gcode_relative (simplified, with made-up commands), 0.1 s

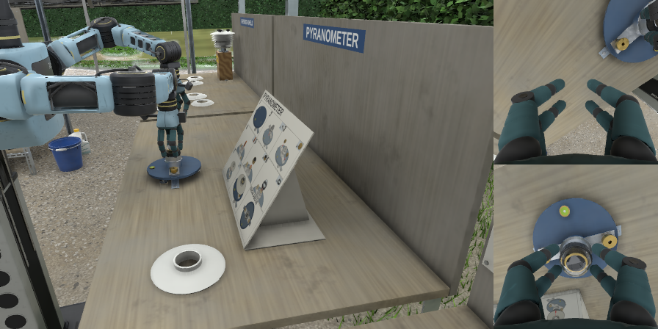R 426 17 87, -1 0 -100, 35 94 -1, 45, tips 18 -31 131, 19 30 131, -19 30 131, -19 -30 131. L 463 201 148, 0 0 -100, -76 -65 0, 30, tips 19 24 131, 19 -23 131, -19 -23 131, -19 23 131. Base. Camera 369 -1072 498, 25 88 -41, 96 -28 -3

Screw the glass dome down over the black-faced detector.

T1 G91 G1 X0.0 Y0.0 Z0.0 A0.0 B0.0 C-0.4 S42.6
T1 M100 (thumb) 0.0 2.3 0.5
T1 M100 (index) 0.0 -1.8 0.0
T1 M100 (middle) 0.0 -2.7 0.0
T1 M100 (ring) 0.0 2.7 0.0
T2 G91 G1 X0.0 Y0.0 Z0.0 A0.0 B0.0 C0.0 S30.6
